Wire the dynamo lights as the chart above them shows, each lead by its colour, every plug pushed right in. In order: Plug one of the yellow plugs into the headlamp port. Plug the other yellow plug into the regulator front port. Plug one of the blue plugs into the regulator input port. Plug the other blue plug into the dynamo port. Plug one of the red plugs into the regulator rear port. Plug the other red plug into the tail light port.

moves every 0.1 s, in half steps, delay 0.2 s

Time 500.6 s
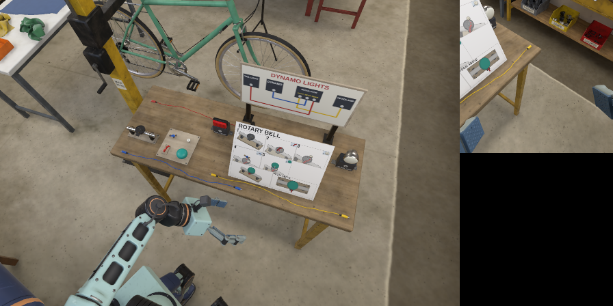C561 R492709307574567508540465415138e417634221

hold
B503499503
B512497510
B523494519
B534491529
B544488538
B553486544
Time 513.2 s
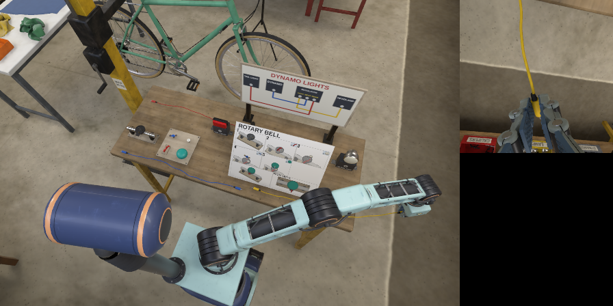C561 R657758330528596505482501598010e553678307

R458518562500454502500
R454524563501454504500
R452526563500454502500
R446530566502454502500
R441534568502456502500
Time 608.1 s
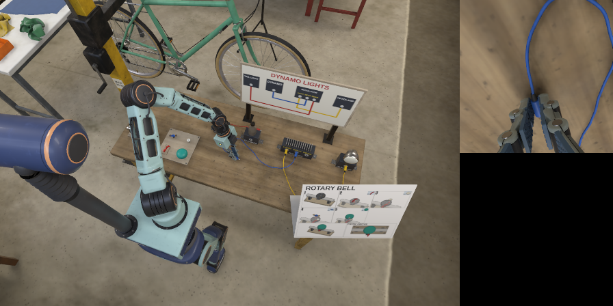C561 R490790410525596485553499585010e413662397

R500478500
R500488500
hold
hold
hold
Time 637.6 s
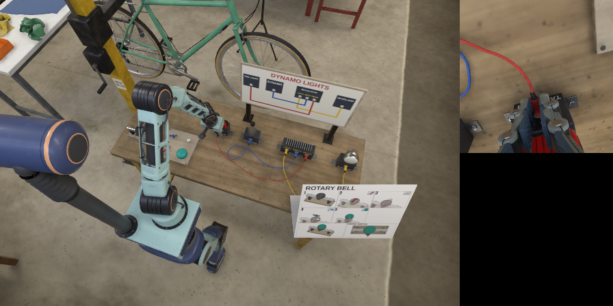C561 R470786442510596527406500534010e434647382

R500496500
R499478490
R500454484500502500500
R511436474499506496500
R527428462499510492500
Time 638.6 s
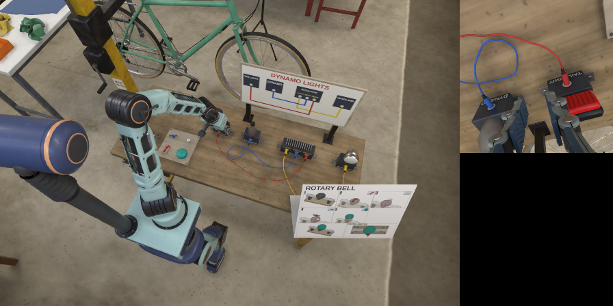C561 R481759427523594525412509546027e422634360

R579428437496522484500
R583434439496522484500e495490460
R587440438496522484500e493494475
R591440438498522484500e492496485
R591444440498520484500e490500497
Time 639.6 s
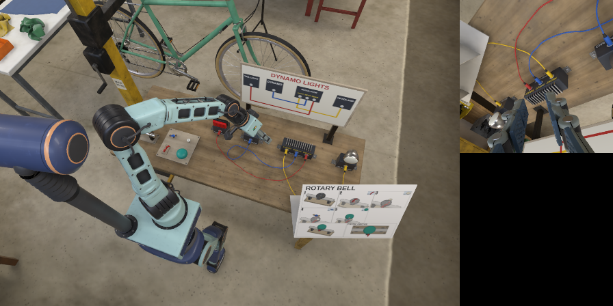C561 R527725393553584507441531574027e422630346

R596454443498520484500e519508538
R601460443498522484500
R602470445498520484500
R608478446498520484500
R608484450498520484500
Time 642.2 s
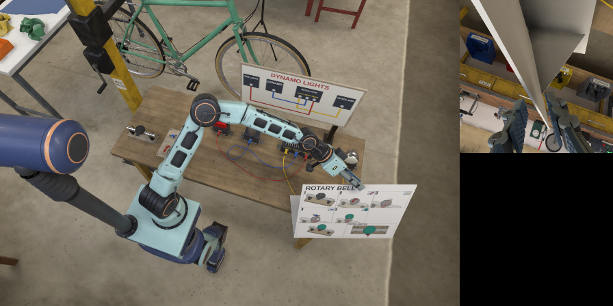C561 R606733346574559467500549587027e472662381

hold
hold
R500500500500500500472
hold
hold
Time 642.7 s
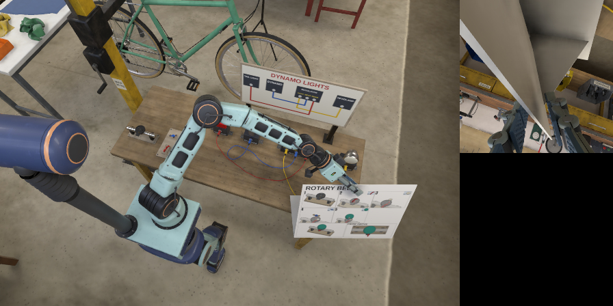C561 R605736344574559467500549587027e473662381

hold
hold
hold
hold
hold
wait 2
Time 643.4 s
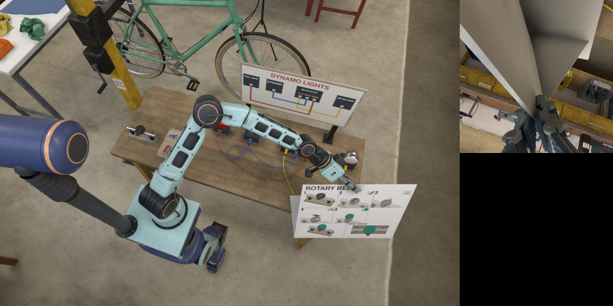C561 R605736344574559468500549587003e473662381

hold
hold
R500480500
R502462500
R502450500498500498500
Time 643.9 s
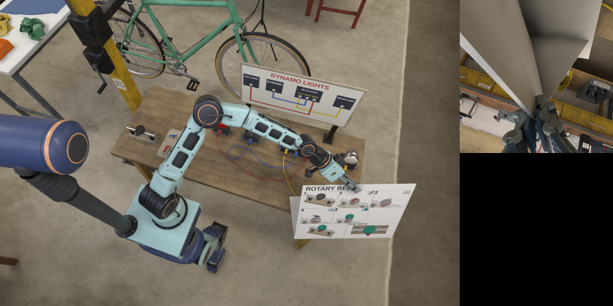C561 R605735344574559468499549587002e472661380

R500450500
R500456502
R500464500
R500478500
hold
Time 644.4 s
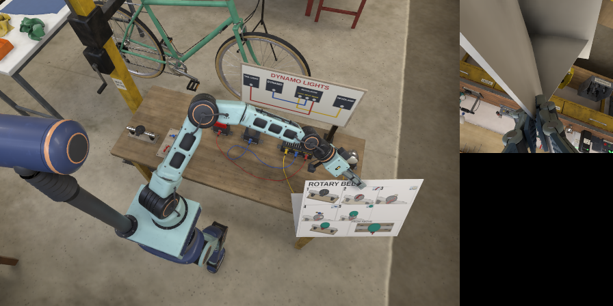C561 R606723344574559467500549587002e470657377

hold
hold
R480498515498504498500
R459498529498510498500
R441498542498514500500
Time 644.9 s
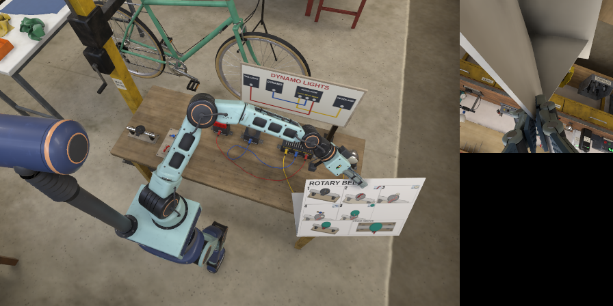C561 R604722345574558467501549587002e468657379

R435500545498514500500
R431500547498514498500e437526561
R428500550498514498500e435530557
R430500549500516500500e438528548
R429500547500514500500
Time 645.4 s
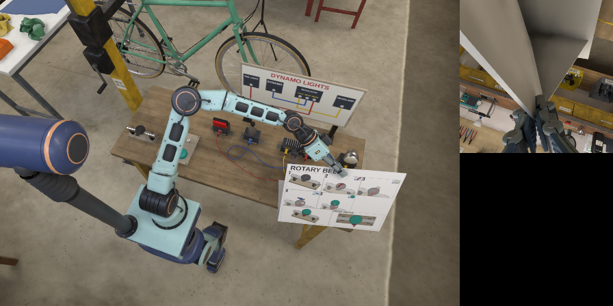C561 R586722358569558457512549586002e452662394

R429498547498510498500
R427500548498508498500
R429500547498508500500
R429500547498508500500
R429500545498508500500
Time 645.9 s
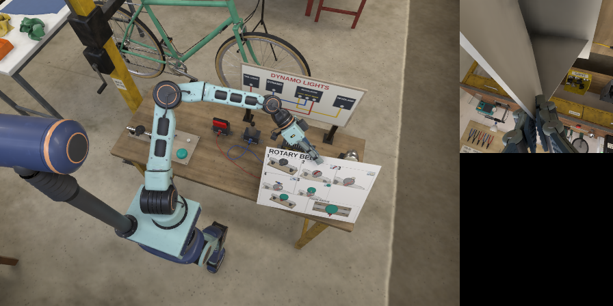C561 R567722371565558451520549585002e435667402

R429500545498506500500
R429500547498506500500
R429500545498506500500
R433502545500506500500
R441506540500506500500
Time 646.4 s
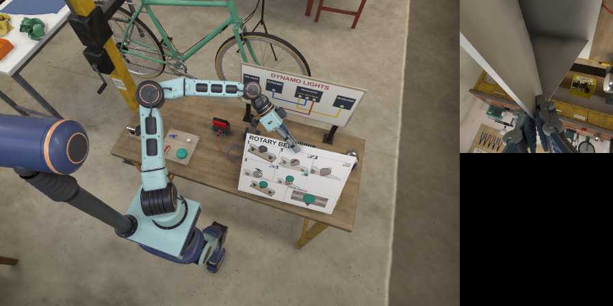C561 R548723384562558447525549583002e419671405

R461516527498504500500
R480526515
R491532505
R498528500e497520510
R500516498
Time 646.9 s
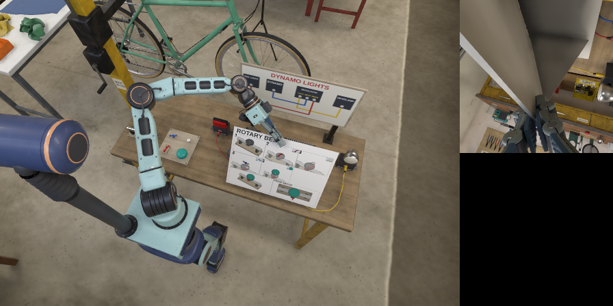C561 R538728391560558445528549582002e412675406

hold
hold
hold
R496502502
R492504503
R488504504
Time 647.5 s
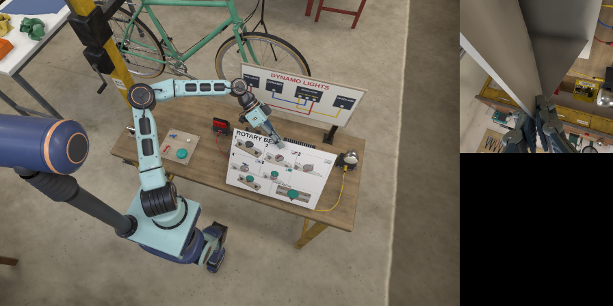C561 R538730391560558445528549582002e411677407

R490504503
R492506503
R496508502
R498508502
R500508500
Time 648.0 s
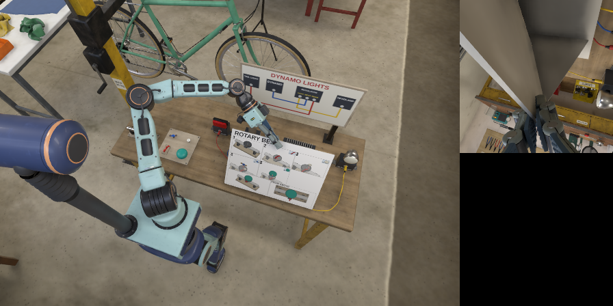C561 R536732391560558445528549582002e410678407

R500508500
R500510500
R498510500
R498510500
R498510500
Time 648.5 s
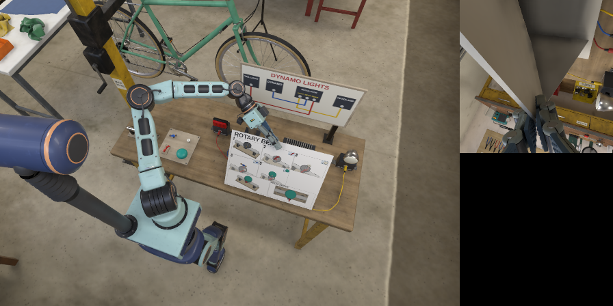C561 R536735391560558445528549582002e410679408

R500510500
R500498500
hold
hold
R500500500
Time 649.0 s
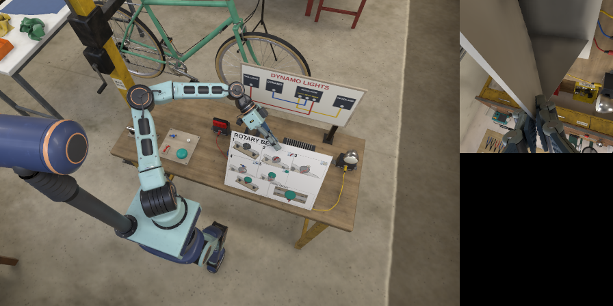C561 R536735391560558445528550582002e410679408

hold
hold
R503500508
R506498515
R507498521
R507500519
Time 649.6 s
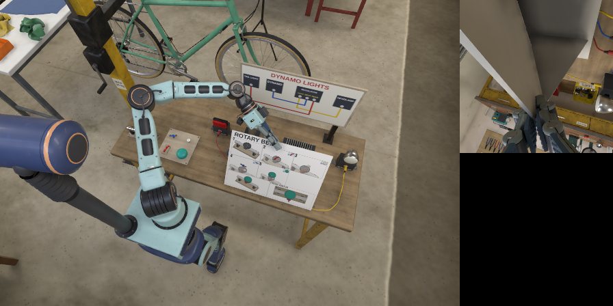C561 R536735393560558444528550582002e411680408

R506500517
R508502515
R505502511
hold
hold
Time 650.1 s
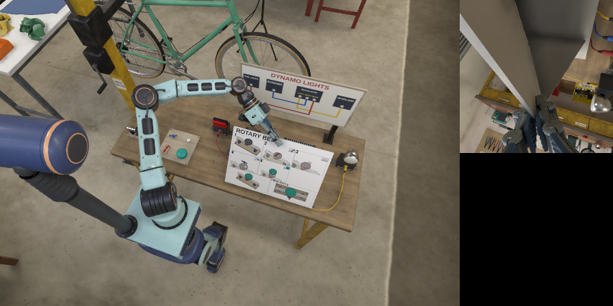C561 R538735396559558444528551581002e413681410

hold
R500500500498500500500
hold
hold
hold
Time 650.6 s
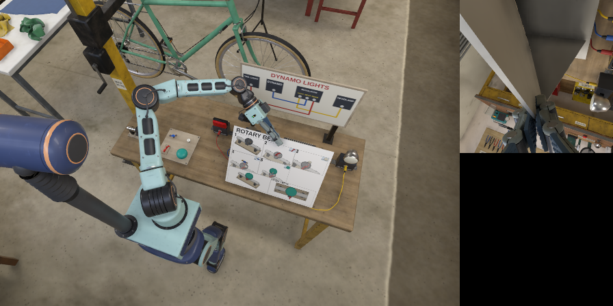C561 R538735397559557443528552581002e413681410

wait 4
R500502502504500498538
R501500504507500495500
R504482512
R507460519
R508442527502500500500
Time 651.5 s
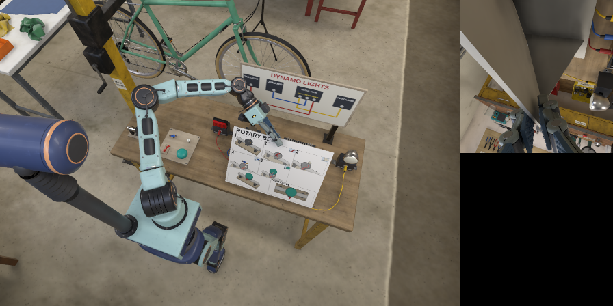C561 R538735397560558445529549583021e412681409

R506434529504500501500
R499444522513502508500
R492458515526502517500
R487464510535502522500
R485468506537504523500
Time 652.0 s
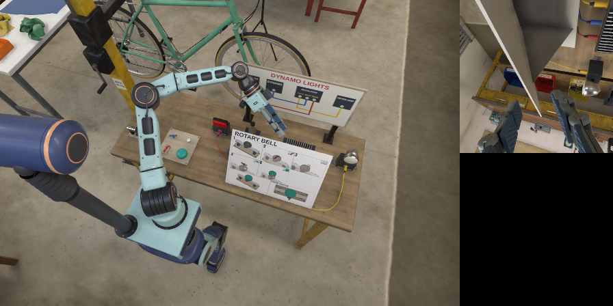C561 R538720404558564450527543586044e418669404

R483470506539504523500
R478472505539504523500
R478468505539504523500
R481470507537504523500
R485476506529504518500
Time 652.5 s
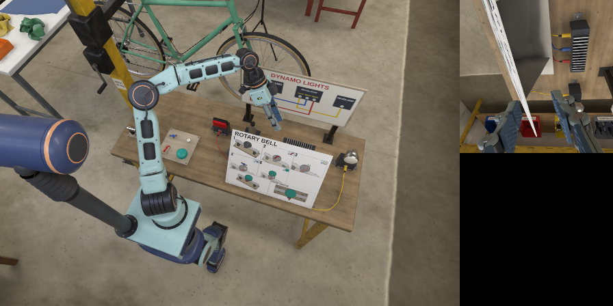C561 R533711406540589476524515596044e425650387

R488484504522502513500
R492492503
R498498500504500503500
Re501504506
hold
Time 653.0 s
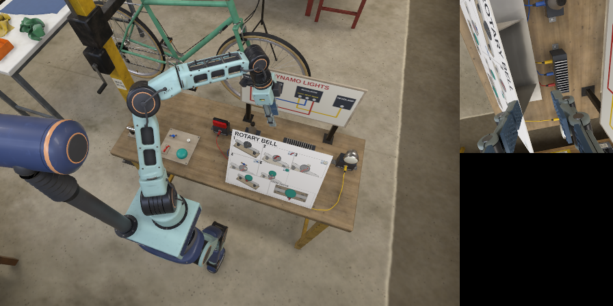C561 R530706407528596495525498597044e429644379

hold
R507510493487500492484
R517520488476498485500
R521528487467498480500
R522528483465498476500
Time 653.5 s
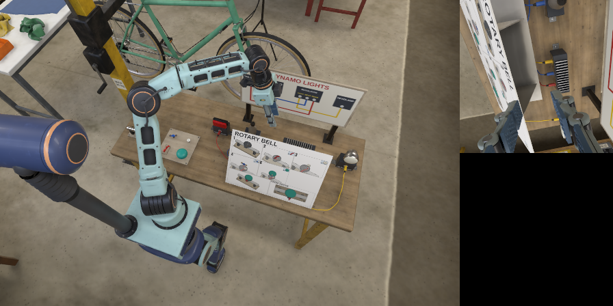C561 R531707406531594489525503597036e427647384

R522528483463496477500
R522530483461496477500
R522528483463498477500
R520528483465498476500
R518528484467498480500
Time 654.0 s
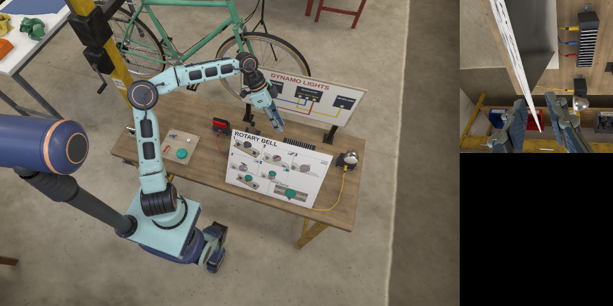C561 R537716402550577461526530592028e420662399

R514530484474498485500
R506532485485498492500
R498528486
R497516490500500498500
hold
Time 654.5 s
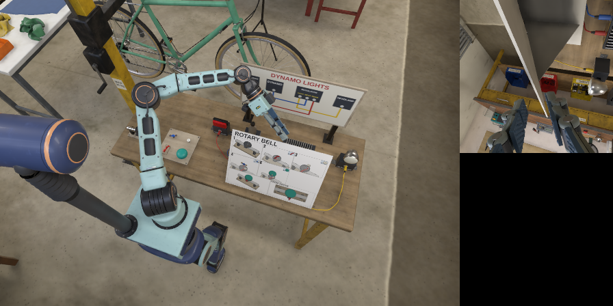C561 R541724397560559446529547583028e416675407

R500500500
hold
R500502498
R497514494
R496526488
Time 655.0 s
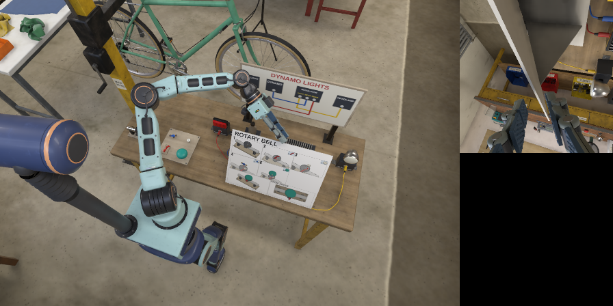C561 R541725396560559446530546584028e415675407

R496532486502500502500
R494532487
R494528487
R495524491
R497512494
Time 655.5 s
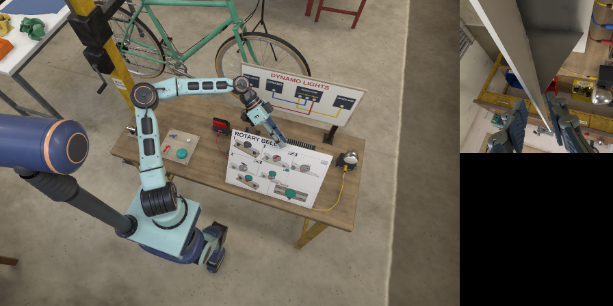C561 R540732393560560447529546584028e414677407

R500504498e496506502
Re498504502
R500500500500498500472
hold
R500500500500500500500
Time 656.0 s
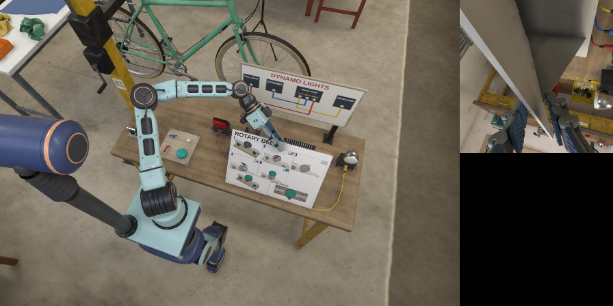C561 R539735392560560447529546584028e413677408

hold
hold
hold
hold
hold
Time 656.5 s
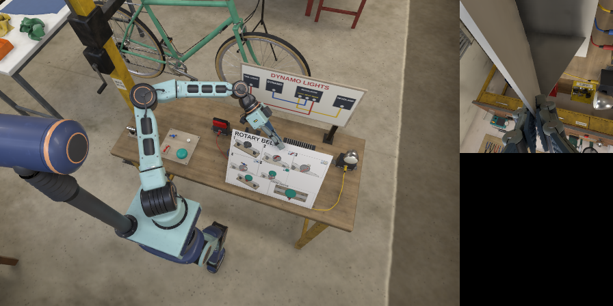C561 R539735392560560447529546584002e413677408

R503500508498500500500
R506500515
R507500519496500501500
R507500521
R507500519500500500500
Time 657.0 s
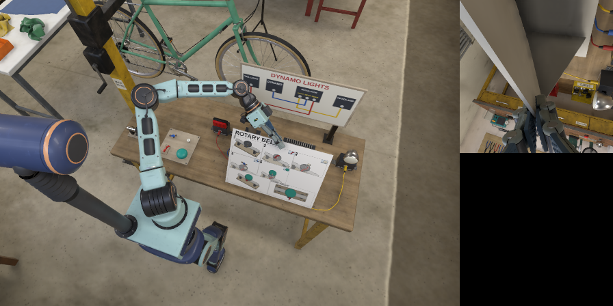C561 R540735394559559445529548583002e415679409

R506502517500500500500
hold
hold
hold
R500500502500500500500
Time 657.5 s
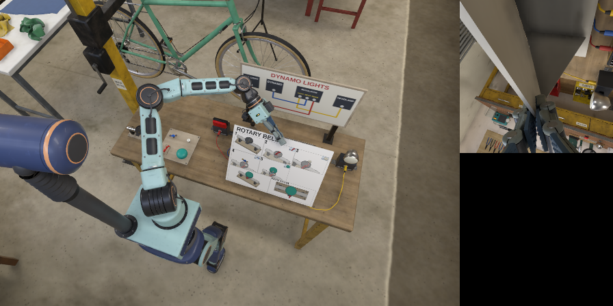C561 R541735397559558444529550582002e417681410

hold
hold
hold
R500500500500500500500
hold
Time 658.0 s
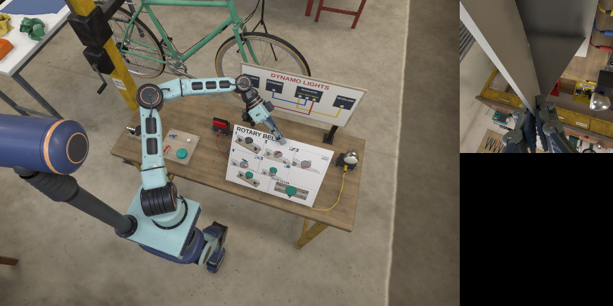C561 R541735397558558443529551581002e417681410

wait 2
R500500502500500500540
R500502502504498498540
R502500504505496495540
R504480512506498497538
R505458520
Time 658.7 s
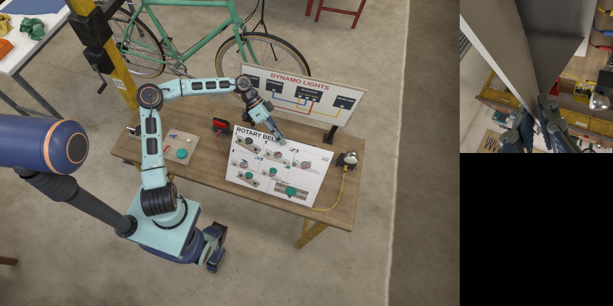C561 R541735397560558445528549582021e416680410

R501440526502500502500
R492434529504500503500
R470442530518502514500
R447458527531504524500
R435466525538506527500
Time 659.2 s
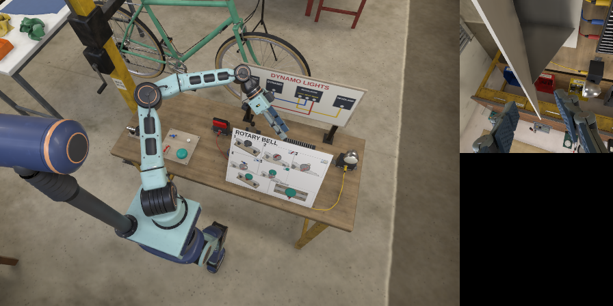C561 R540721404559562448527546585052e418671405

R429472525538506527500
R423472528540506529500
R422472524540506529500e496438436
R424472524538506529500
R431476525536504528500
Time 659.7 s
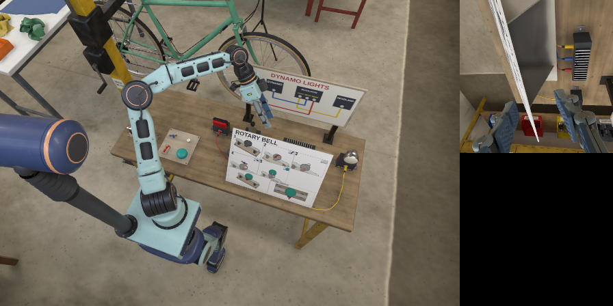C561 R521712411538588473523519595052e416651388

R448482519527504521500
R463488513518504516500
R481494509509502509500
hold
hold
